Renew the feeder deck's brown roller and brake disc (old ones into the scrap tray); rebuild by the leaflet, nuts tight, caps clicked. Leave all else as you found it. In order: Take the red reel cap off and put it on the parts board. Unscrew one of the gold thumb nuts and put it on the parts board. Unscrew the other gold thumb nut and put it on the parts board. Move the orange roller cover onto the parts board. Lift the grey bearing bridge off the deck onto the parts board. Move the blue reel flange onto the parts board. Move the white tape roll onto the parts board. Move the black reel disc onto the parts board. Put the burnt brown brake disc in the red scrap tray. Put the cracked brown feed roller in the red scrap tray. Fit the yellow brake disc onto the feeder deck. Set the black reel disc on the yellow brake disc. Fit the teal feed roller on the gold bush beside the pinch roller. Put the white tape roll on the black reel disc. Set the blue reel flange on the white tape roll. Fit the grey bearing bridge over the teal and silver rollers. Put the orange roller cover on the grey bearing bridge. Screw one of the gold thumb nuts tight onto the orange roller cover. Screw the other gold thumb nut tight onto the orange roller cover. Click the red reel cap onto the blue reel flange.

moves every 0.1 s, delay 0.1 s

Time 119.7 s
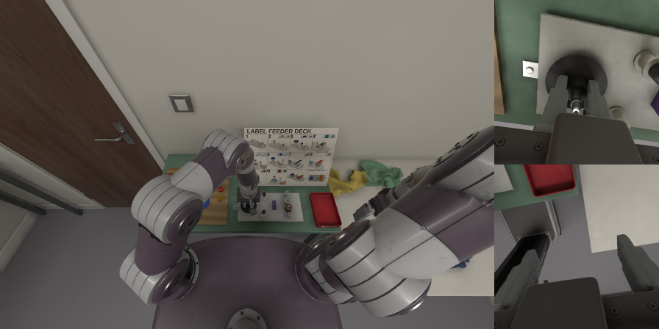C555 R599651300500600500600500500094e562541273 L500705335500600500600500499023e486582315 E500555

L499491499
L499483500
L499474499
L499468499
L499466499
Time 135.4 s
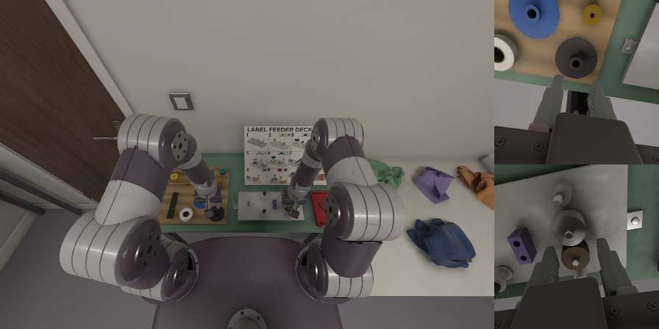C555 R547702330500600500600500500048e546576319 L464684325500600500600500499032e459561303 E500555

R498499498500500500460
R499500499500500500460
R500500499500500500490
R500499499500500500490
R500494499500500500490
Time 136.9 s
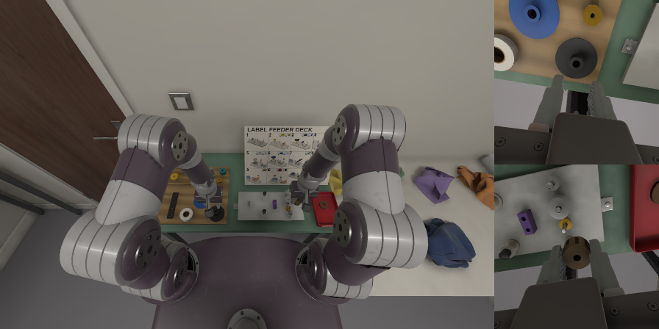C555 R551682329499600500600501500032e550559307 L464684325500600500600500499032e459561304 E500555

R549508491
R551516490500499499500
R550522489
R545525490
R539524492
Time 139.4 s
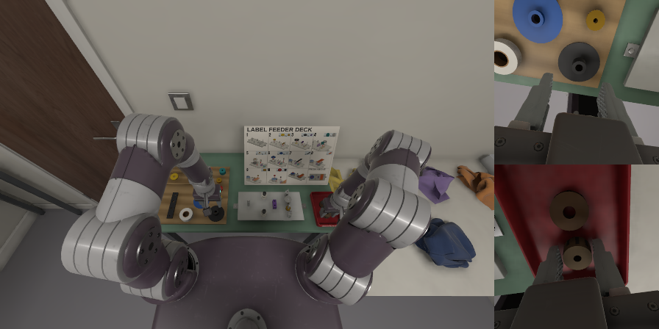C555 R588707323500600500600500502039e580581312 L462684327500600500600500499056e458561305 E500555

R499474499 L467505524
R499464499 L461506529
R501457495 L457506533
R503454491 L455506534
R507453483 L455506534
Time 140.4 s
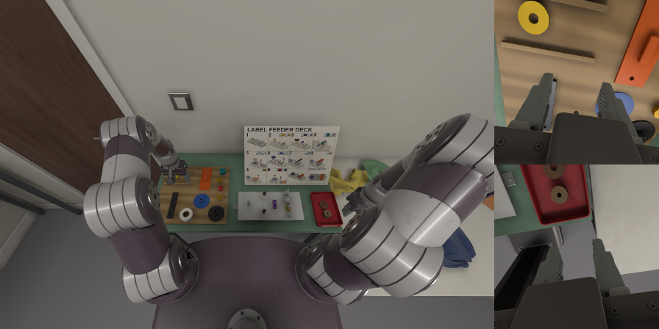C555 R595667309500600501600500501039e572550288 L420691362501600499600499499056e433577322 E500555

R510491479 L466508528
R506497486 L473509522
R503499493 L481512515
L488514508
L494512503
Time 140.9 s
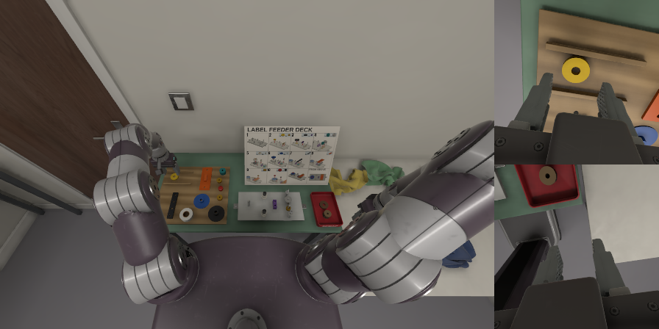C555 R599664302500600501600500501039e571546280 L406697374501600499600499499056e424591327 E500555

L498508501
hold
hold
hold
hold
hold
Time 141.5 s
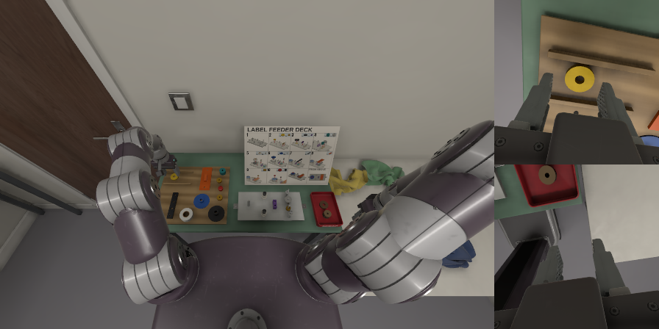C555 R599664302500600500600500501039e571546281 L405700374500600500600500499056e423595329 E500555

hold
R501500498
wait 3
L501500499
L503501499
L503502498
L503502498
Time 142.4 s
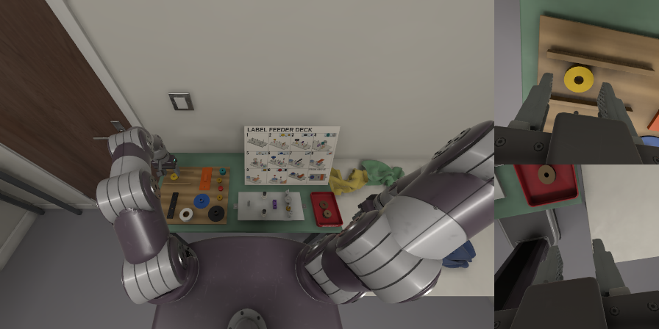C555 R599664302500600500600500501039e571546281 L405701374500600500600500499056e423595329 E500555

L502503499
L501505499
L500509499
L500511499
L500509499
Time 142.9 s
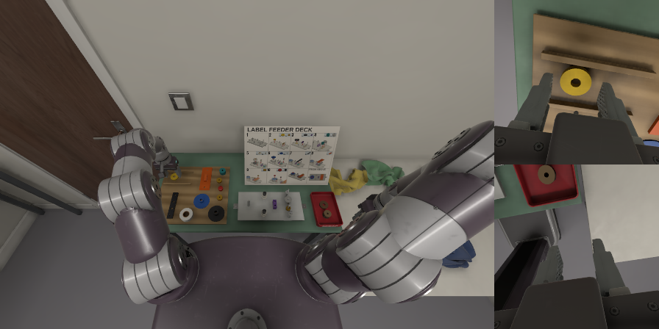C555 R599664302500600500600500501039e571546281 L406704374500600500600500499056e424597329 E500555

L500506499
L500503499
hold
L500499499
L500499499500500500460
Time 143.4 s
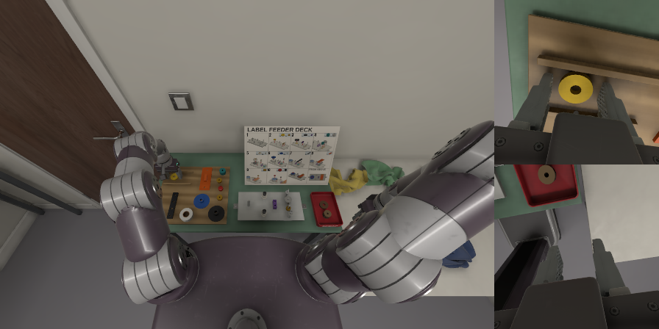C555 R599664302500600500600500501039e571546280 L406707374500600500600500499056e423600330 E500555

L500499499500500500460
L500499499500500500460
L500499500500500500490
L500499500500500500490
L500499499501500500490
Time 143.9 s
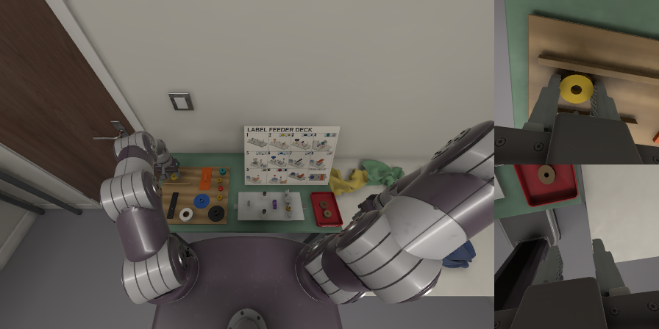C555 R599664302500600500600500501039e571546281 L406707374500600500600500499039e423600330 E500555

hold
L500499499500500500500
hold
hold
hold
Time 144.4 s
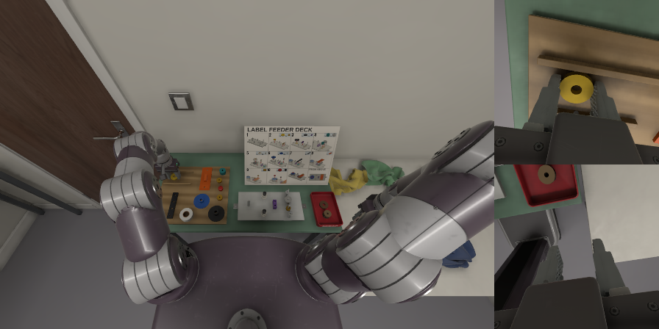C555 R599664302500600500600500501039e571546281 L406707374501600500600499499039e423600330 E500555

L500493499
L500485499
L500474499
L501465498
L505461497
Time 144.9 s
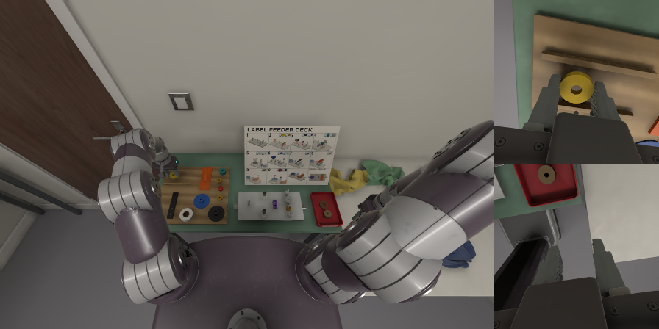C555 R599664302500600500600500501039e571546280 L406701374500600500600500499039e424595329 E500555

L510462495
L519471491
L529481487
L539490483
L547496481
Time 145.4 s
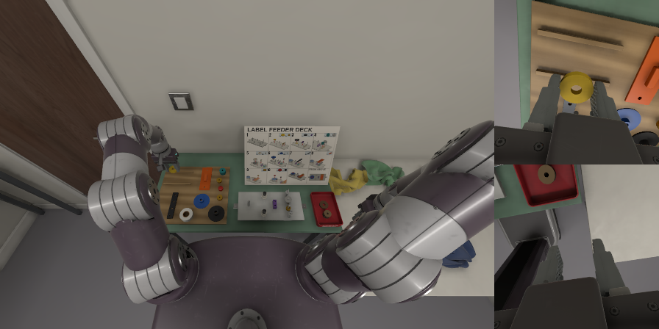C555 R599664302500600500600500501039e571547281 L414685371500600500600500499039e430579324 E500555

L551499479
L552499478
L553500477
L553500477
L552500478
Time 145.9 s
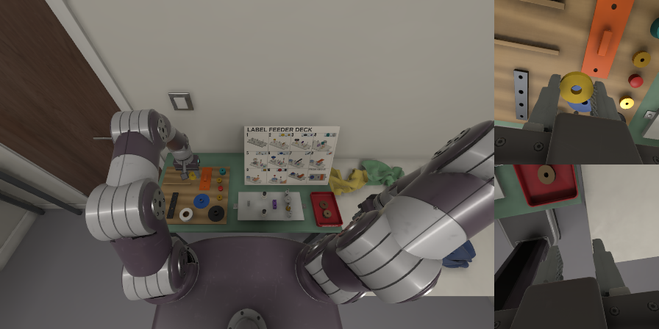C555 R599664302500600500600500501039e571547281 L440684360499600500600501499039e444570319 E500555

L552499478
L552500477
L553500477
L553500477
L553499477
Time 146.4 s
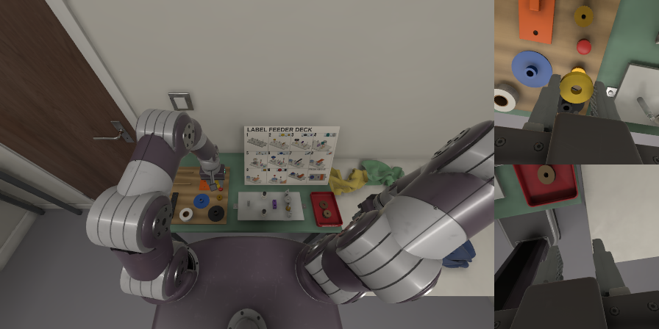C555 R599664302500600500600500501039e571547281 L467684348499600500600501499039e461567314 E500555

L552499478
L549500479
L542500481
L534500485
L524502489
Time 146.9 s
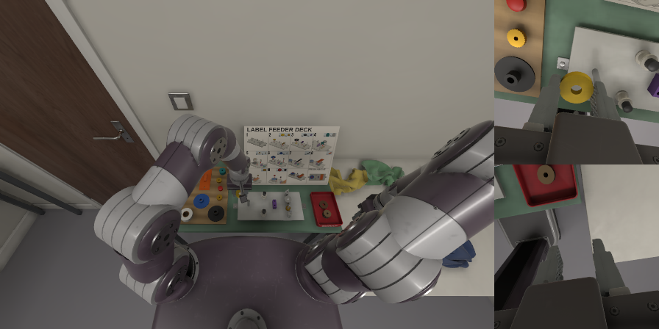C555 R599664302500600500600500501039e571547281 L493684338499600500600501499039e476566308 E500555

L514506493
L506511497
L502514499
L500512499
L499507500
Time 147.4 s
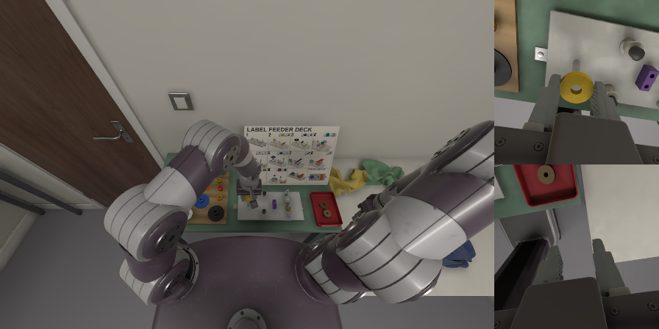C555 R599664302500600500600500501039e571546281 L500688334500600500600500499039e482570308 E500555

L499503499
hold
hold
hold
hold
hold
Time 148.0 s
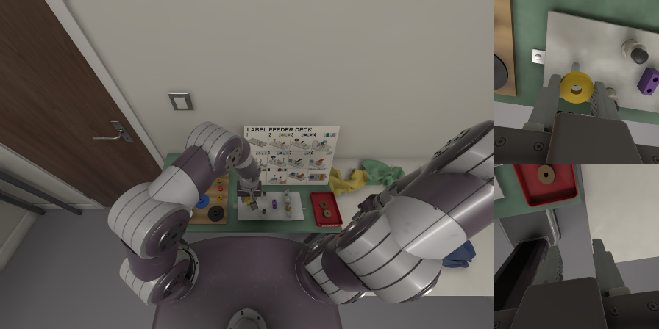C555 R599664302500600500600500501039e571547281 L500691334500600500600500499039e482571309 E500555

L498499500
L497499500
hold
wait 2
L500504498
L500508498
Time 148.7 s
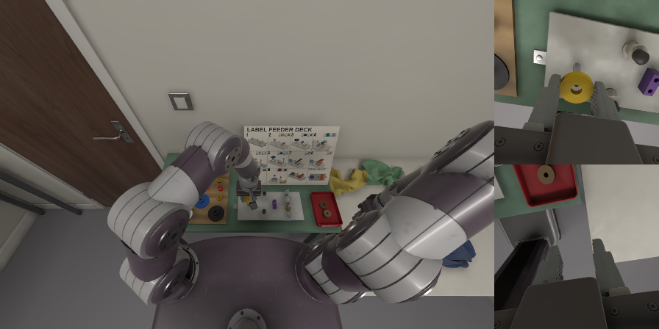C555 R599664302500600500600500501039e571547281 L500690335500600500600500499039e482571309 E500555

L499510499
L499509499
L499505500
hold
hold
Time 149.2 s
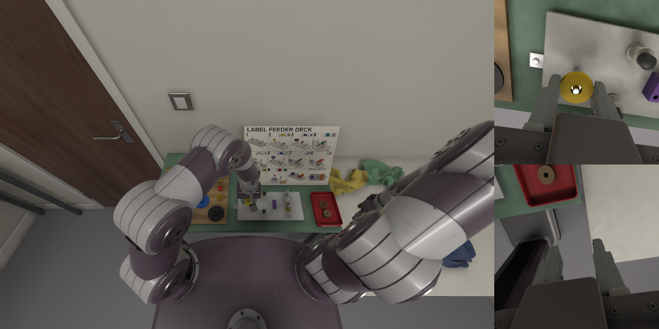C555 R599664302500600500600500501039e571546281 L500695334500600500600500499039e483575310 E500555

hold
L499502499
L499506499
L499512499
L499516499
L499518499
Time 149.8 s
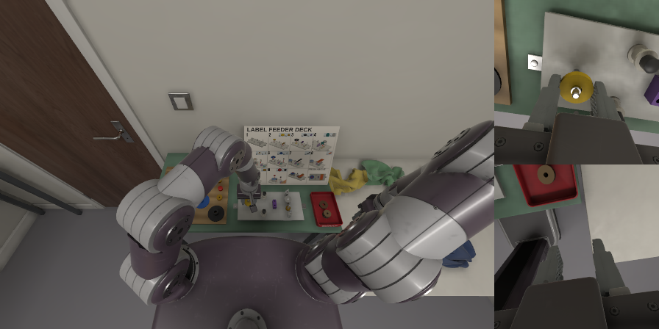C555 R599664302500600500600500501039e571547281 L500698334500600500600500499039e484577311 E500555

L499517499
L499513499
L499509499
hold
hold
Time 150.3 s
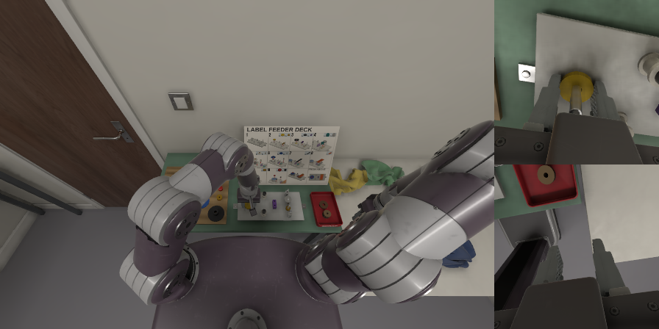C555 R599664302500600500600500501039e571547281 L500706334500600500600500499039e486584314 E500555

hold
L499500499500500499510
L499500499500500499508
hold
L499498500
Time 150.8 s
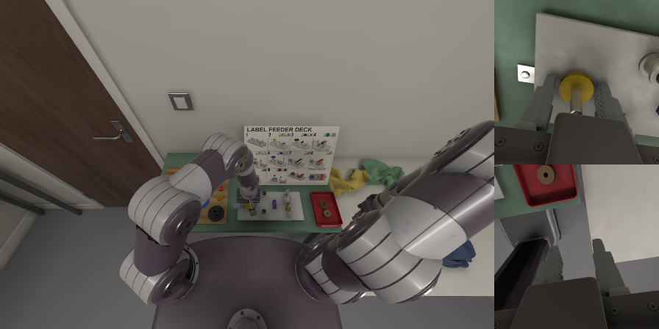C555 R599664302500600500600500501039e571547281 L500706334500600500600500499048e486584314 E500555

L499493499
Re501500500 L499486499e496490492
L499476499
L499467500
L499463499
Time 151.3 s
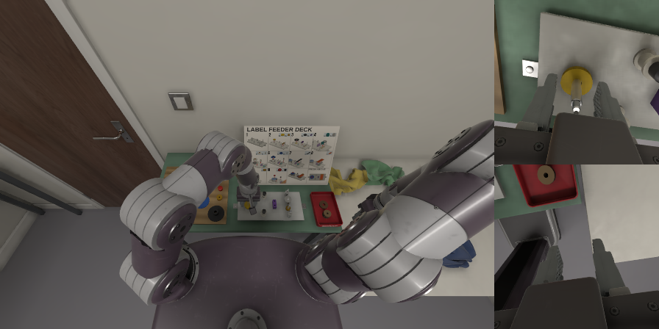C555 R599664302500600500600500501039e571546281 L500700334501600500600499499047e484579311 E500555

L498465499500500501493
L495473498
L490481497
L479491495
L470497493
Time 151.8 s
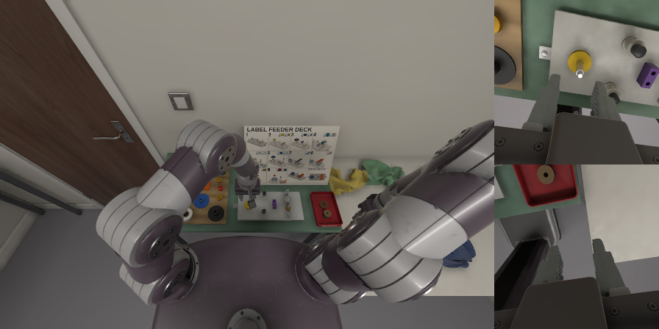C555 R599664302500600500600500501039e571546281 L498685334500600500600500499040e479567306 E500555

L463503490
L458508489
L456516488
L456521488
L460524489
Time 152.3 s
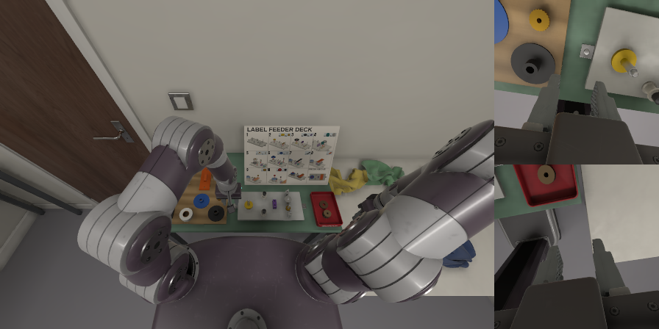C555 R599664302500600500600500501039e571546281 L479688329501600500600499499040e469566307 E500555

L466523491
L475518493
L484512495
L492506498
hold
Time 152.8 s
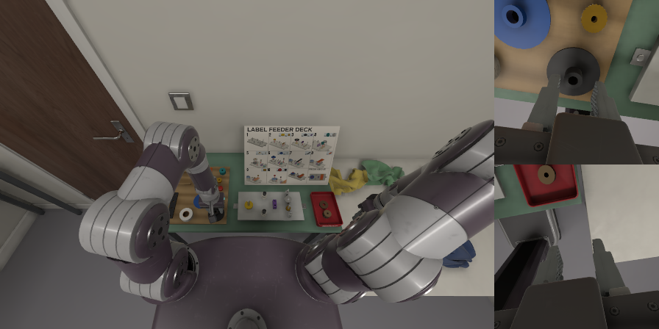C555 R599664302500600500600500501039e571546281 L464698325500600500600500499040e461573312 E500555

hold
hold
L499502499
L499505499
L499510499
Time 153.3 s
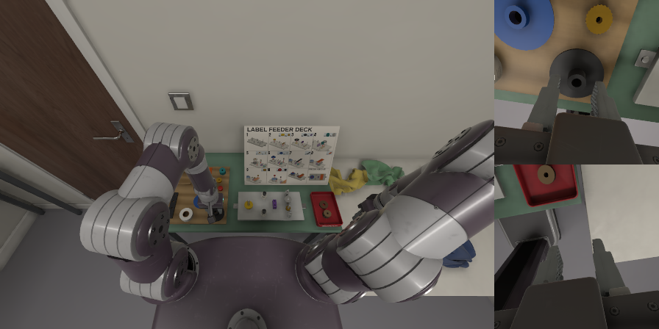C555 R599664302500600500600500501039e571546281 L463699325500600500600500499040e460574313 E500555

L500513499
L500511499
L499507499
L499503499
L499501499
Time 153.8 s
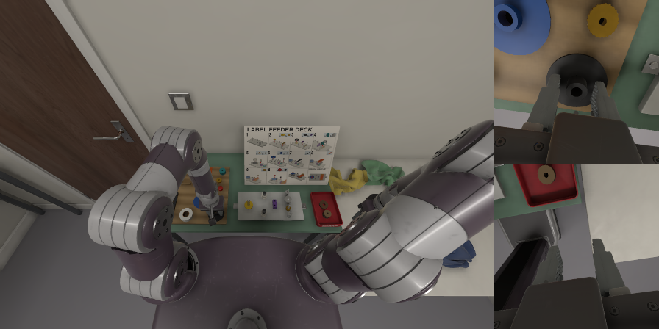C555 R599664302500600500600500501039e571546281 L463705325500600500600500499040e461579315 E500555

hold
L500499499500500500460
L500499499
hold
hold
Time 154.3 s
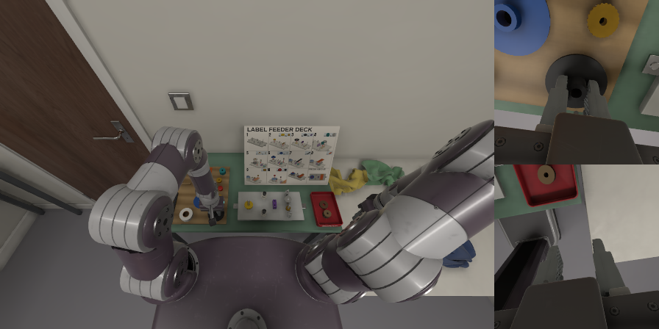C555 R599664302500600500600500501039e571546281 L463705325500600500600500499023e461579315 E500555

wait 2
L499493500
L499485500
L499475499e497478484
L500466499
L504461500
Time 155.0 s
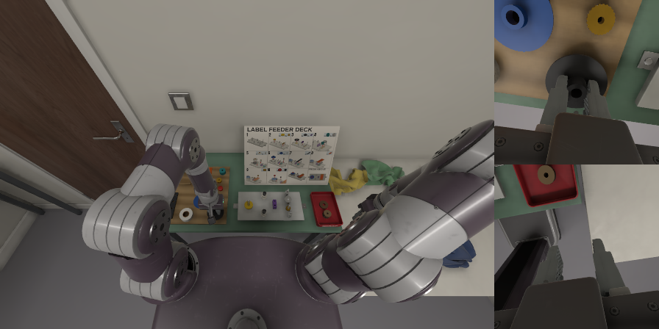C555 R599664302500600500600500501039e571546281 L463699325500600500600500499023e460574312 E500555

L510463502
L520471505
L529481507
L536490509
L541496510500500499500
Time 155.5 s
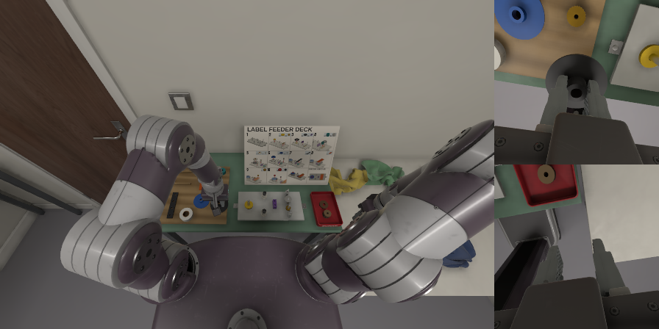C555 R599664302500600500600500501039e571546281 L471683327499600500600501499023e464561303 E500555

L544499511
L543500511
L539500509
L533500508
L524502506
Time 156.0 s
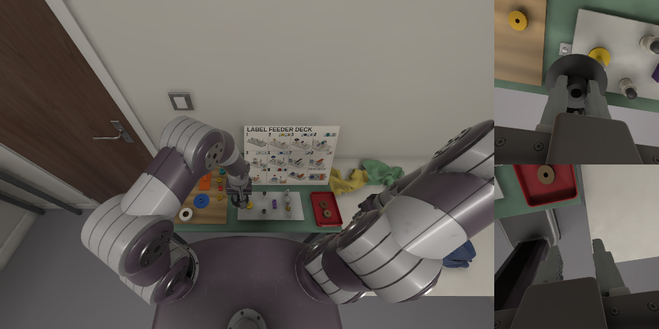C555 R599664302500600500600500501039e571546281 L491682332499600500600501499023e476564304 E500555

L514506503
L506511501
L501514500
L500511500
L499507499
